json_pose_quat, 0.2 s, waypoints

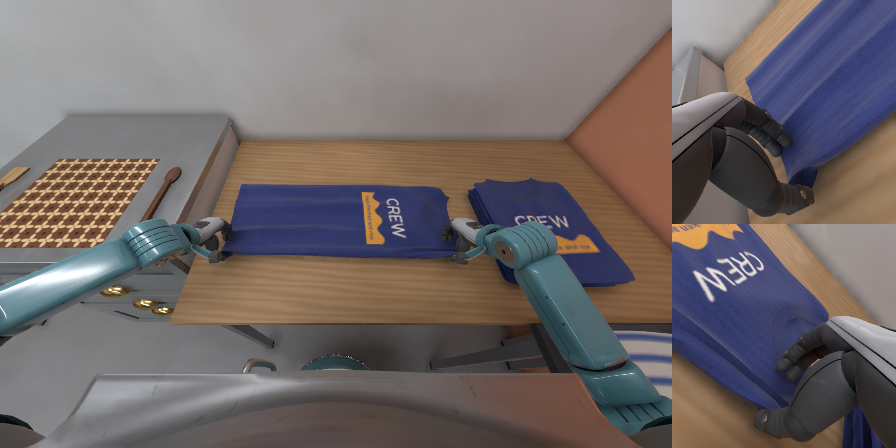R 436 -309 826, 0 0 -100, 100 0 0, 46, tips 15 16 124, 21 77 125, 4 77 125. L 437 303 825, -1 0 -100, -100 0 1, 46, tips 15 -17 124, 21 -77 125, 4 -77 125. Base. Head 0 55. Camera 137 0 1361, 57 0 -82, 0 -100 0
{"right": {"position": [0.436, -0.309, 0.826], "rotation": [0.001, -0.706, -0.708, 0.002], "gripper": 0.046, "thumb": [0.015, 0.016, 0.124], "index": [0.021, 0.077, 0.125], "middle": [0.004, 0.077, 0.125]}, "left": {"position": [0.437, 0.303, 0.825], "rotation": [0.002, 0.707, -0.707, -0.004], "gripper": 0.046, "thumb": [0.015, -0.017, 0.124], "index": [0.021, -0.077, 0.125], "middle": [0.004, -0.077, 0.125]}, "base": [0.000, 0.000, 0.000], "head": [0.001, 0.959]}

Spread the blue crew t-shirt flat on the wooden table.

{"right": {"position": [0.432, -0.309, 0.826], "rotation": [0.000, -0.706, -0.708, 0.001], "gripper": 0.045, "middle": [0.005, 0.078, 0.125]}, "left": {"position": [0.434, 0.303, 0.826], "rotation": [0.000, 0.710, -0.704, 0.000], "index": [0.021, -0.076, 0.125], "middle": [0.004, -0.076, 0.125]}, "base": [-0.001, 0.000, 0.000]}
